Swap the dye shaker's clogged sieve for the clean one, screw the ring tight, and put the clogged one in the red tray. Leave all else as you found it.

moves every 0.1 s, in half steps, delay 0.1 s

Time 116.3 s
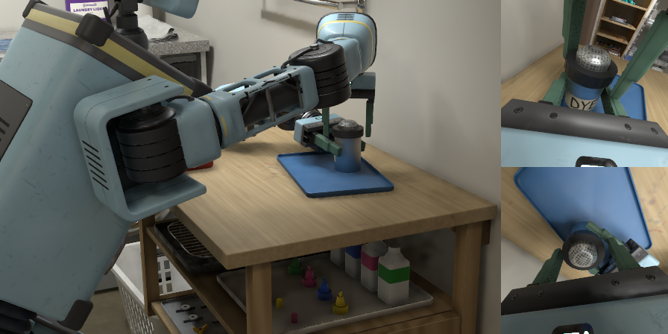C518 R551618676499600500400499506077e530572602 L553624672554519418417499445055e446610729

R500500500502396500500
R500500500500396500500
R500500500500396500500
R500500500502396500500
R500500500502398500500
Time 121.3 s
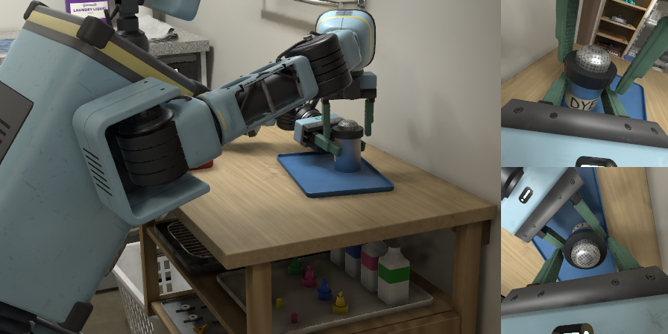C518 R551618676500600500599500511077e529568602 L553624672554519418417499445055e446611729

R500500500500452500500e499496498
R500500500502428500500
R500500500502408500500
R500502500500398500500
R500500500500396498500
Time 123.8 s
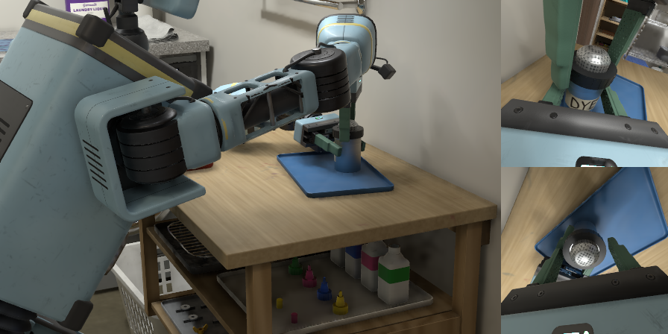C518 R551618676500600500485500401077e531574602 L553624672554519418417499445055e446611729

R500500500
R498500500500500500500
hold
R500500500500500500460
R502500500500500500460
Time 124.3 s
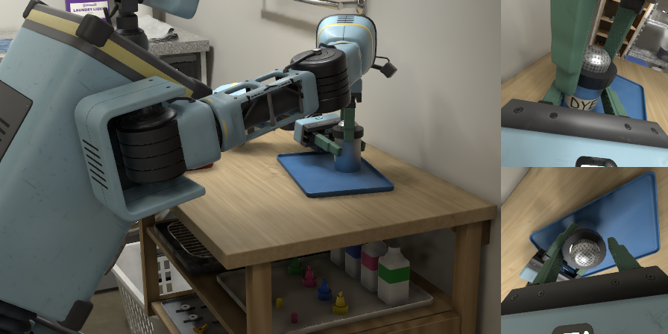C518 R551618676500600500497500400077e531574602 L553624672554519418417499445055e446611729

R500500500500500500460
R500500500500500500490
R500500500500502500490
R500500500500522500490
R498500500500550500500
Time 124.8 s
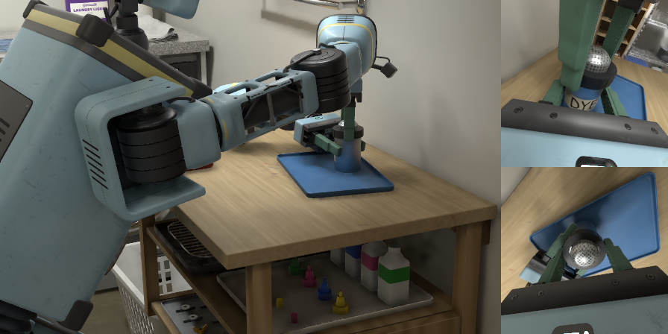C518 R551618676500600500497500400064e531574602 L553624672554519418417499445055e446611729

R498500500500578500500
R500500500498596500500e496490499
R500500500498604501500
R500500500498608500500
R498502500500610500500
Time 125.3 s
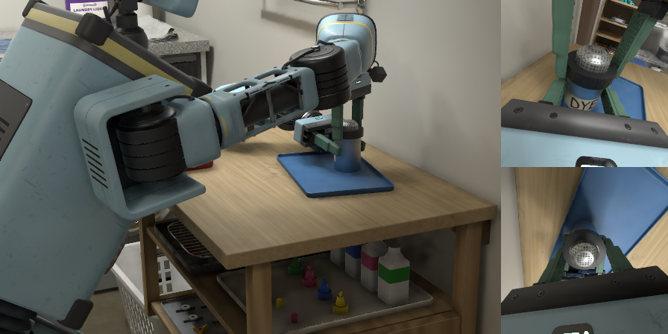C518 R551618676500600500430500428064e530573602 L553624672554519418417499445055e446610729

R498500500500608502500
R500500500498608501500
R498500500498608501500
R498500500498608501500
R498500500500608502500
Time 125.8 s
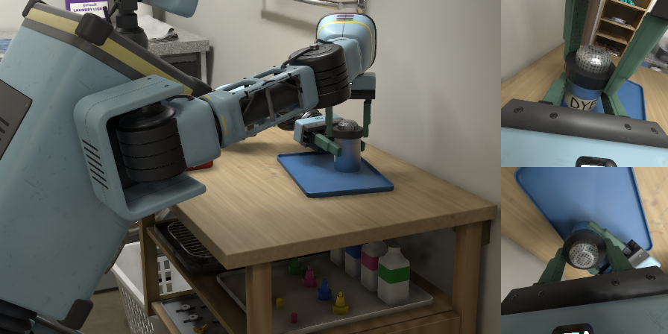C518 R551618676500600500403500523064e530572602 L553624672554519418416499445055e446610729

R498500500500610502500
R498500500500610502500
R498500500500608502500
R498500500500608502500e496490501 Le500500502
R498500500500608502500
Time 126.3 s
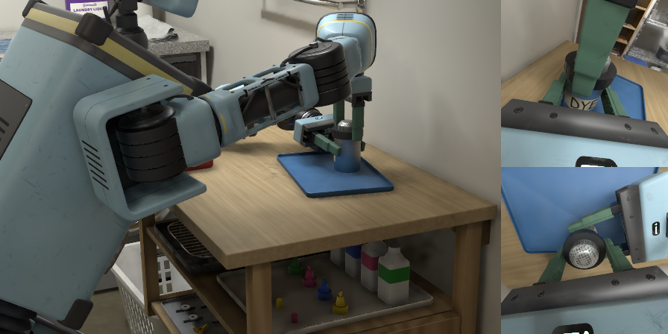C518 R551619676501600500470500595064e530571602 L553624672554519418416499445055e446610729

R498500501500608502500
R498500501500608502500
R498500500500608502500
R498500500501590502500
R498500501501566502500
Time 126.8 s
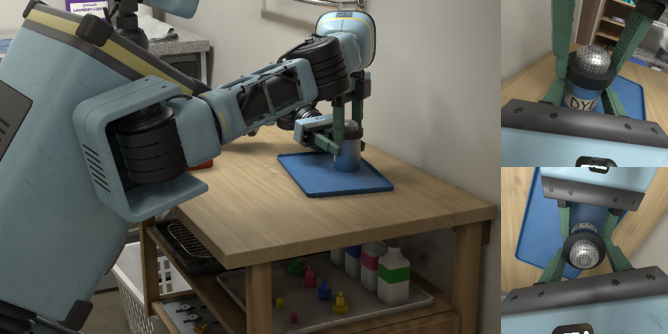C518 R551619676501600500566500575064e529569602 L553624672554519418417499445055e446610729

R498500501501546502500
R498500501500534502500
R500500500500524502500
R500500500500518502500
R500500500500514500500
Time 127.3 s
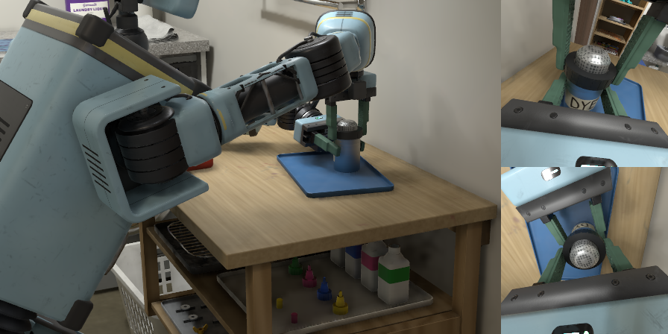C518 R551619676500600500590500544064e529569602 L553624673552519417415499447055e447610729

hold
hold
R502500500500508502521 L504500499500492500525
hold
hold
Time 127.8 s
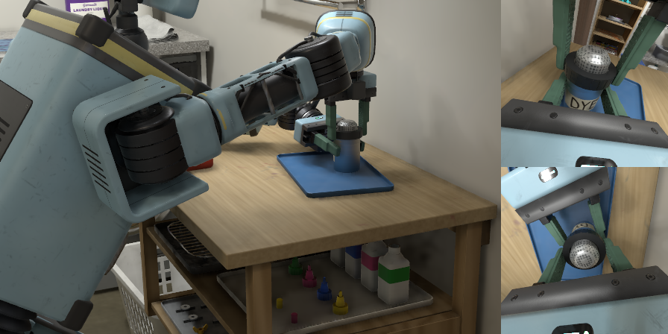C518 R551619676500600500591500541070e529569602 L553624672552519417415499447059e447610729

hold
hold
R500494500 L500500502
R500486500 L497498505
R499470498 L488494516
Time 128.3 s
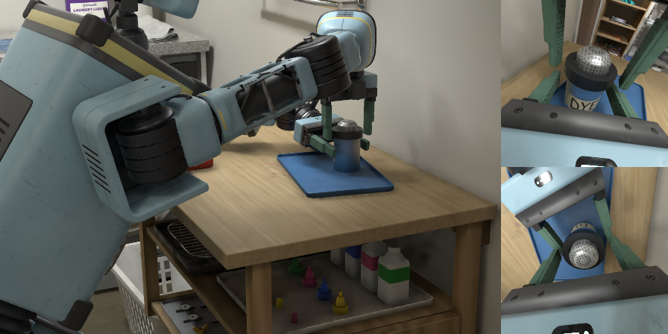C518 R551618676499600500592501538085e529569602 L553624672554519418417499445080e446610729

R498454493 L480490530
R495444478 L470482546500502500500
R493440461 L461472561
R489440442 L456456565
R484446428e526454418 L455444567
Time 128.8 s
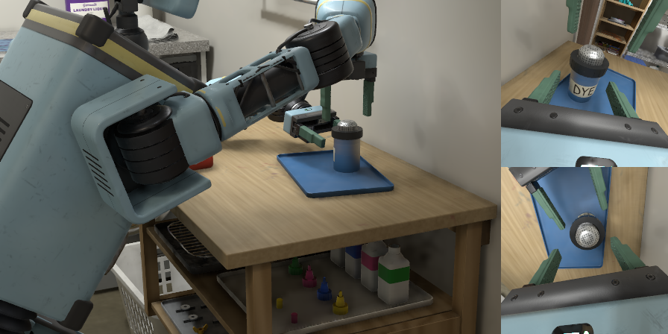C518 R550606671500600500592500538085e530562597 L546620683554519418416499445080e439608734

R483456426500500500500 L459442560
R483466432 L465446553
R489476450 L474458539500500500500
R493484468 L484474525
R497492485 L493486513
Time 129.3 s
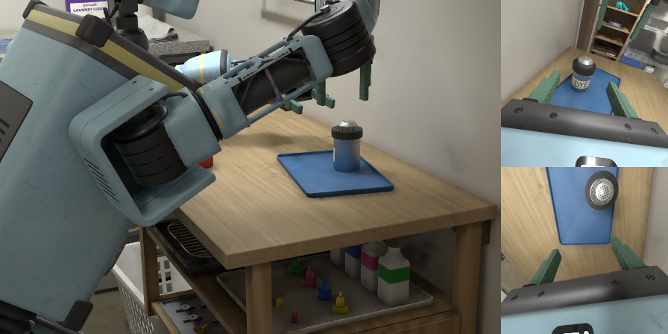C518 R546595653500600500592500538085e536553578 L536606698554519418417500445080e429601740

R499498496
hold
hold
hold
hold
